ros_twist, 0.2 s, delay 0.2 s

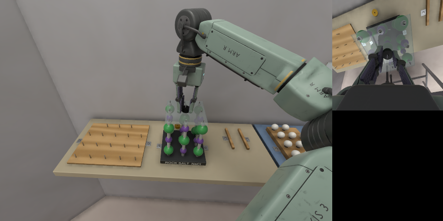R 682 -18 208, 0 0 -100, -27 -96 0, 24. Camera 243 8 500, 81 8 -58, 9 -100 0

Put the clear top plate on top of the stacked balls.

twist: {linear: {x: 0.000, y: 0.000, z: 0.000}, angular: {x: 0.00, y: 0.00, z: 0.00}}
gripper: {position: 0.035}
